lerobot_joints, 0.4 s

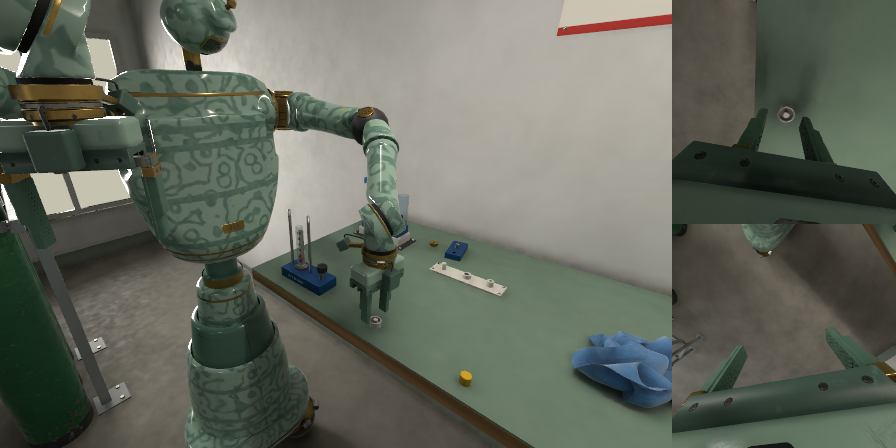R joints 127 46 -116 93 -102 106 -142, 486 -278 326, 0 0 -100, 50 87 -1, 110. L joints 91 13 -122 63 -95 71 -153, 544 123 40, -2 -1 -100, 0 100 -1, 46. Torso joints 400. Base. Camera 905 -290 467, -70 60 -39, 65 76 -1
{"right_j1.pos": 126.9, "right_j2.pos": 46.0, "right_j3.pos": -116.1, "right_j4.pos": 93.2, "right_j5.pos": -102.0, "right_j6.pos": 106.4, "right_j7.pos": -142.3, "right_grip.pos": 100, "left_j1.pos": 91.3, "left_j2.pos": 13.4, "left_j3.pos": -122.1, "left_j4.pos": 63.2, "left_j5.pos": -94.7, "left_j6.pos": 70.6, "left_j7.pos": -153.4, "left_grip.pos": 41, "t1.pos": 400.0, "forward.pos": 0.0, "left.pos": 0.0, "turn_left.pos": 0.0}

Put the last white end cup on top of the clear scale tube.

{"right_j1.pos": 126.8, "right_j2.pos": 46.0, "right_j3.pos": -116.1, "right_j4.pos": 93.1, "right_j5.pos": -102.0, "right_j6.pos": 106.4, "right_j7.pos": -142.3, "right_grip.pos": 100, "left_j1.pos": 89.5, "left_j2.pos": 13.1, "left_j3.pos": -122.2, "left_j4.pos": 61.6, "left_j5.pos": -94.9, "left_j6.pos": 69.4, "left_j7.pos": -153.7, "left_grip.pos": 37, "t1.pos": 400.0, "forward.pos": 0.0, "left.pos": 0.2, "turn_left.pos": 0.0}
